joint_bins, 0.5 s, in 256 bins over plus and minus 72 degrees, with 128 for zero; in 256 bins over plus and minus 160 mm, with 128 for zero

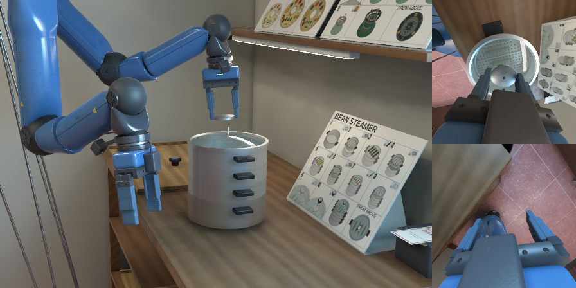R joints 60 -5 123 0 -108 -24, 251 -515 171, 9 -15 -98, -60 -80 7, 94. L joints -36 40 78 0 -113 103, 553 -124 282, 8 -5 -99, 92 -38 10, 54. Torso joints 794. Base. Camera 39 -1585 559, 31 92 -23, 95 -32 1

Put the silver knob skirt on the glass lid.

128 128 128 128 128 128 255 125 138 106 128 131 133 125 128 128 128 128
